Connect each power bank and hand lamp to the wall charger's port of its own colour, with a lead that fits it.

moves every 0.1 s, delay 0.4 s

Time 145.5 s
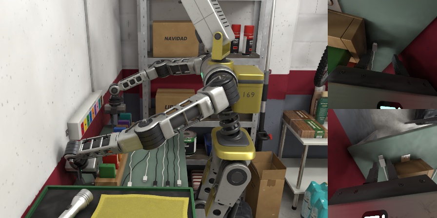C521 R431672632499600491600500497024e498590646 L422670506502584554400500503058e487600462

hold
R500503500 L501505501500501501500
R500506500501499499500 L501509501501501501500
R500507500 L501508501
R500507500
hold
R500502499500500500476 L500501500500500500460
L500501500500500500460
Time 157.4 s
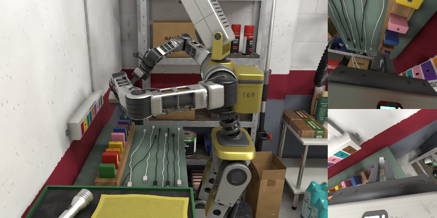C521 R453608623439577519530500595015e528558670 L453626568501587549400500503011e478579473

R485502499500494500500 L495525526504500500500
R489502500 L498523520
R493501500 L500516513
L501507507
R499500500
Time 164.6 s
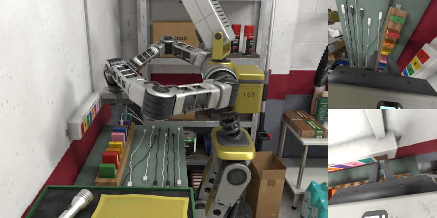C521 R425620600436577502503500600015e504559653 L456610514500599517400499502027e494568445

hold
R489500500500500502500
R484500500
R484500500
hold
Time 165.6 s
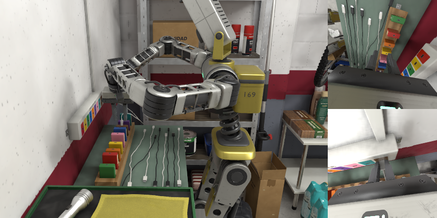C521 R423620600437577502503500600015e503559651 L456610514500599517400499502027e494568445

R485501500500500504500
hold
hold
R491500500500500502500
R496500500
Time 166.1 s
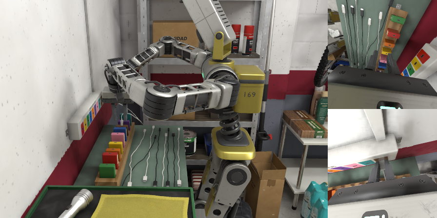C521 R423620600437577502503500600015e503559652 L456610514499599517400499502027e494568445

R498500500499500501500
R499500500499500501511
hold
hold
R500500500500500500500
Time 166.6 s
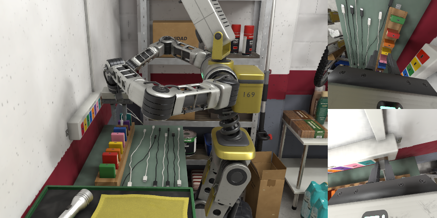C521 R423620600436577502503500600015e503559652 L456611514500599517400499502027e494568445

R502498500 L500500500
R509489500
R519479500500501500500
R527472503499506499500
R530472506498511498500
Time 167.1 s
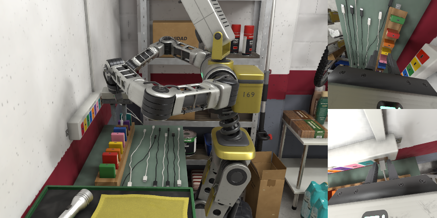C521 R423620600436577501503500600026e503560652 L456611514500599517400500502027e494568445

R528477508498515497500e511484504
R524485509498518497500e506485499
R521491509498519498500 L501500499497501500500
R521495508499519498500 L503500499495501500511
R521498507500518499500 L505501499493501501500
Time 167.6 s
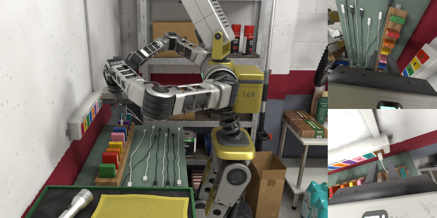C521 R435608601438578507514502599026e509554656 L456611514500599517400500502027e494568445

R521500506502518500500 L506501498491502501500e495491508
R521503505503518500500 L507501498490502501500
R521505505503518501500 L507500498489501501500
R520506505503518501500 L508501497488502501500
R521507504503519501500 L508501497487502501500
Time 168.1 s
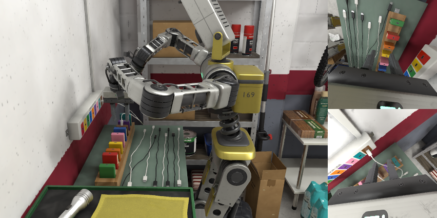C521 R447604606445580526547504588026e510549655 L457611514499600509400499504038e493567446

R521508504504519501500 L508502498487502501500
R520509504504518501500e489497484 L509503498487502501500
R519512504504517501500e490494481 L508506497487502501500e493488514
R518514504504518501500e489493480 L508509497487502501500e495484517
R517518504504518502500e488500480 L507513497487503501500e493485519
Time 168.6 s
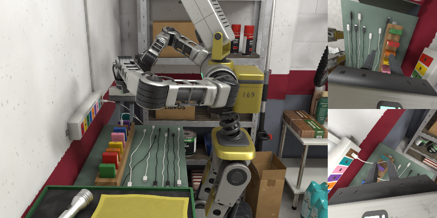C521 R459607608456576547574500567026e505547649 L461611512497599487400498508038e489563452

R515522504504518502500e487503480 L506517498487503501500e493488521
R512529504503518501500e485507478 L505525498487502501500e492490525
R510535504503518501500e483516480 L505532497487502501500e490498527
R506543504503517501500e482527482 L503541497488502501500e487512527
R503549504503516501500 L501549497489502501500e486524527
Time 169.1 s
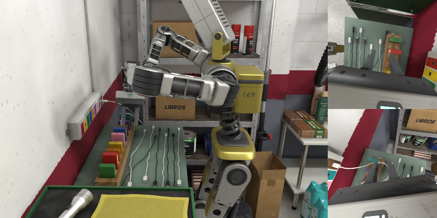C521 R469615610473571565592499539026e499545639 L465616511494593463401498513038e486557460

R501551504503514501500 L500552498490502501500
R500551504503511501500 L500551498491501501500
R500549502501507501500e492541492 L500548499494501501500
R500544501500504501500 L500544499e496533511
R500533500 L500534500499500500500
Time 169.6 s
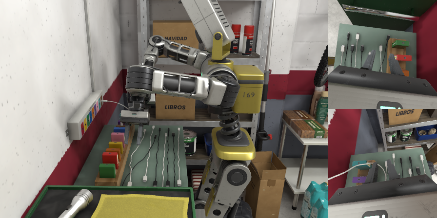C521 R472637612495566575600499508026e490556629 L467638509490581443401500517038e480559475

R500522499500500500500 L501522500500500500500
R500511500 L500510500
L500503500
hold
hold
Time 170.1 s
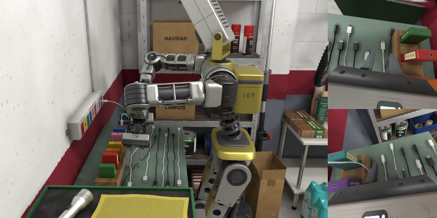C521 R472659613502564577600500497026e486576623 L467659509489576436402500518038e476577484

L500500500
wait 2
R500508511500500500494 L498508489500503500490
R500516522 L495515478499506500500
R500519526e507514519 L494518474499507500500
R499518523e508516519 L494518477500506500500e505513480
R500517516e507517514 L496517485500504500500e505515484
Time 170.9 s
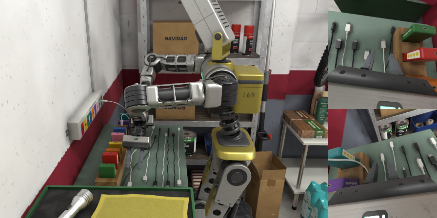C521 R472662613502564577600500498026e486578623 L467662509489577437402500518038e476578484

R500514508500499500500e506516509 L498514491e503512493
R500508503e504509506 L499508497
hold
hold
R500501501500500500480 L500501500501500500472
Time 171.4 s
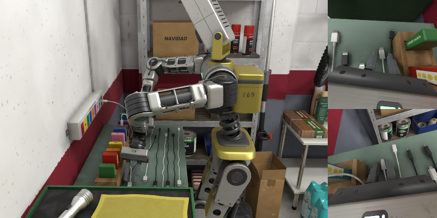C521 R472671625502564577600500498020e489585631 L464671497482576438404500528028e478583476

hold
L500501500500500500500
hold
hold
hold
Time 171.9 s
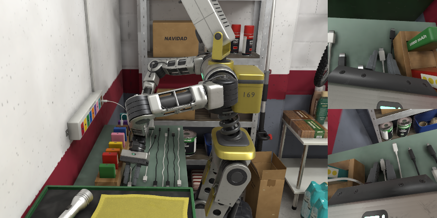C521 R472672625501564577600500498013e490587632 L464673497482576438404500528015e478585475

R500487497 L501486502
R501471493499500500500 L503471503
R507461484494500500500 L511462499500502500500
R514460475490501500500 L520460494500504500500
R517460469488501500500e503486507 L524459491500505500500e506471482
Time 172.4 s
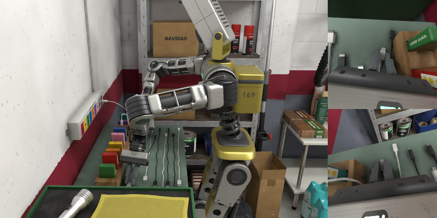C521 R472672625501564577600500498011e490587632 L464673497482576438404500528015e478585475

R516460466487500500500 L524459490499505500500
R511462463486500500500e501474500 L518461488499506499500
R505465459485500500500e499474495 L509462487499507500500
R498468455485500500500e498481493 L500465485500509500500
R492471454484500499500e496489488 L493467486500510500500
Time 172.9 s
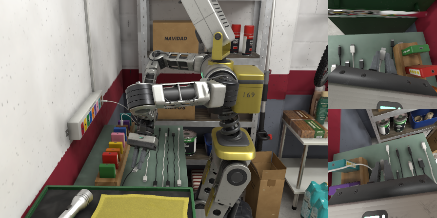C521 R478651613501575566600500498011e491576638 L473651495477577440406499535015e480572468

R487474453484500500500e495491486 L486469486500510500500
R484477452485500500500e494493485 L482471485499510500500
R483478452485500500500e494495484 L481472484499511500500
R483478452484500500500e494496482 L480472485500511500500
R483478452484500501500e494498481 L480472485500511500500
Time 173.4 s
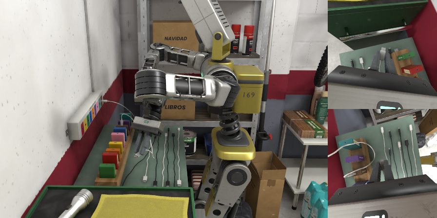C521 R478635592501590545600500498011e491566636 L475633488469577444412499547015e488558455

R482479452485500501500e494498479 L480472485500512500500
R482482451484500500500e494502479 L480474485500513500500
R481486451482500500500e495503481 L481477484500515500500
R481493452481500501500e495509483 L482482485499517500500
R481499453481501501500e495515485 L483486486499518500500e527522478
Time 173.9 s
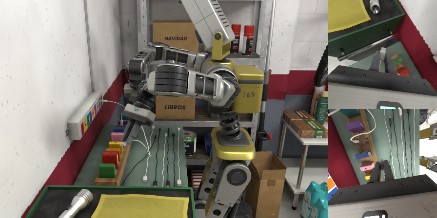C521 R468621563500599514600500498011e488563626 L464616479458577452425500566015e503551441

R481506456481501501500e496519487 L485491487500519500500
R482510460482500501500e497521489 L487495488500519500500
R483513463482500501500e497523489 L488497489500520501500
R484516465483500500500 L489499490500520500500
R484517465483500500500 L489500490500519500500
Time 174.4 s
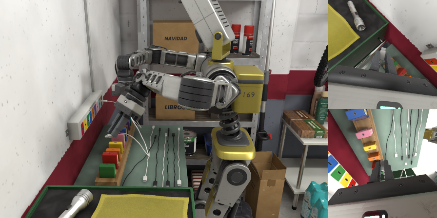C521 R458616537500598481600500497011e485566616 L454606471445577466448500585015e518556429

R484518465483500501500 L489500490500519500500
R485520463484500501500 L488500491500518500500
R487524462486500501500 L487501492500516500500
R491529465491501501500 L486502495500511500500
R496531470495501501500 L486502498500505501500
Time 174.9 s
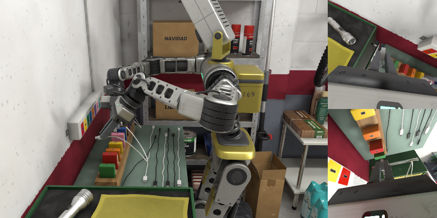C521 R449623517500587451600499498011e483579608 L447605465437577489482500598015e532567421

R499526478 L489502500
R500518486500500500500 L493501500499501500500
R500509493 L496500500
hold
hold
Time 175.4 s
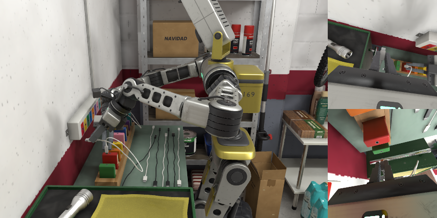C521 R444637499498577436600500497011e486593595 L440605462435576502502499600015e535570420

hold
hold
hold
R501508500
R501516500e501505499
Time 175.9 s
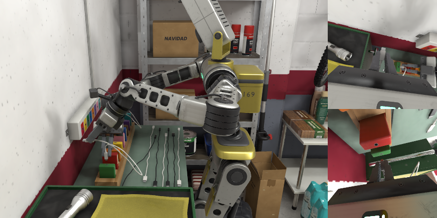C521 R444641496498577436600500497011e487595589 L439606463436576502503500600015e533569421

R501517500
R500513501501500500500
R500509501
hold
hold
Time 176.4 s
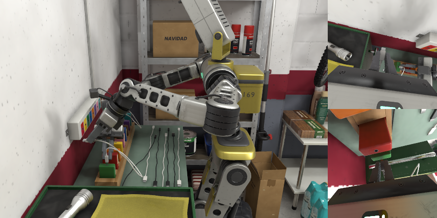C521 R444645496498577436600500497011e488596589 L439606463436577502503500600015e533569421

hold
hold
R500510501
R500513501502500500500
R500514501
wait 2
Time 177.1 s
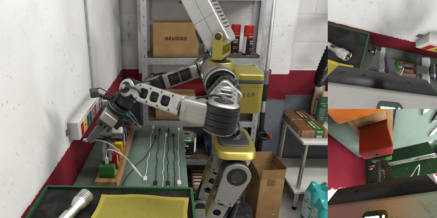C521 R444646496498576436600500498011e488597589 L439606463436576502503500600015e533569421

R500507501
R500504500501500499500
R500502500
R500501500501500500516
hold
hold
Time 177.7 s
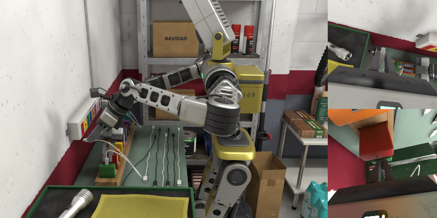C521 R444647496498576435600501498011e488598589 L439606463436576502503500600015e533569421

hold
R500498502 L500500502
R500488510 L499501512
R500477520 L497502524
R501469530 L496502537e475479510
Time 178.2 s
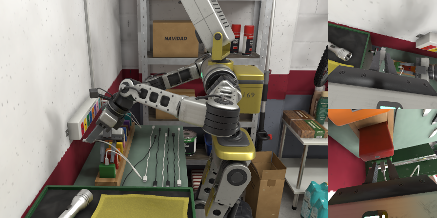C521 R444647496498577436600500498027e488597589 L439606462436577502503500600015e533569421

R502466538501500500500 L495502545
R504470545504500499500e495480543 L495501549
R506476549506500499500e498480542 L495502551
R507482551508500499500e502483540 L495502551
R508487553509500499500e505486538 L495502550
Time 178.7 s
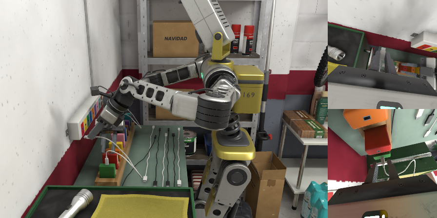C521 R444638504498577436600501498027e486594599 L438606472436577502503500600015e527564423

R508489554509499499500e508484539 L494503550
R508488554509499500500e510485537 L494503551
R507488554510500500500e511486533 L495502551
R507488555510500499500e514486533 L495502550
R508489555509499499500e514486530 L494504548501500500500
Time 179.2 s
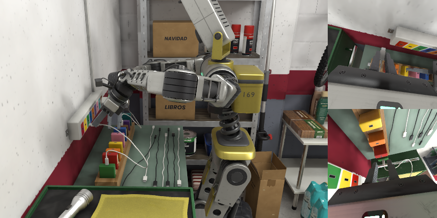C521 R447626531498584445600500497027e486584622 L435607499436577501503500600015e506552437

R508489554509499499500 L494507545
R508489554510500499500 L494516532500500500500
R507487553510500499500 L494524517
R507488552509500499500 L495525506
R507489551509500500500e520489523 L496519501e495507505
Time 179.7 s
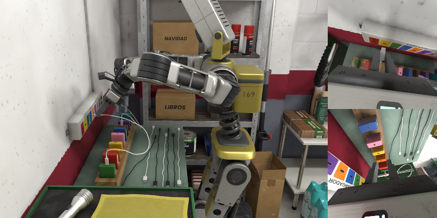C521 R452619560499592460600500498027e493576641 L432609527436577501502500600015e489547460

R506491543508500500500e517491518 L499510500
R505493532506500499500e512494512 L500503500
R503496520504500499500e508495507
R501497511e505496504
R500499505e501501501
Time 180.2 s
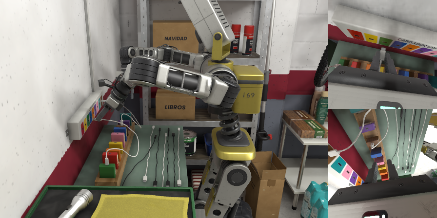C521 R456613589499597476600500497027e504571655 L429619536436577501502500600015e483552470

Re500500500
hold
hold
hold
hold
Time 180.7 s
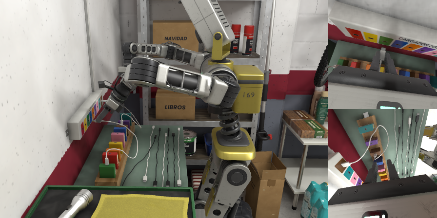C521 R458610599500598482600500497027e508569659 L429620536436577501502500600015e483552471

hold
hold
L492500500
L485500501
R500500500 L484500501
L487500500500500501500
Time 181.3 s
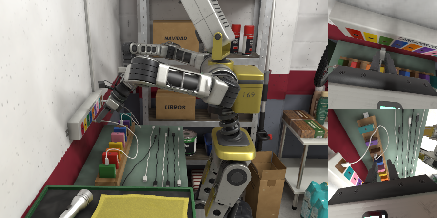C521 R458611599500598482600500497027e508569659 L429620536436577501502500600015e483552471

L493500500
hold
hold
hold
hold
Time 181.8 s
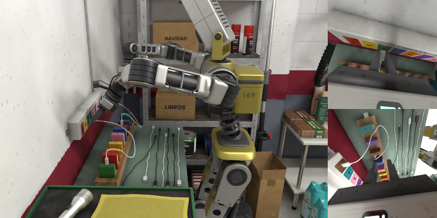C521 R458611599500598482600500497027e508569659 L424620537436577501502500600015e482553472

hold
hold
L489501500500500502500
L483501500500500503500
L484501500
hold
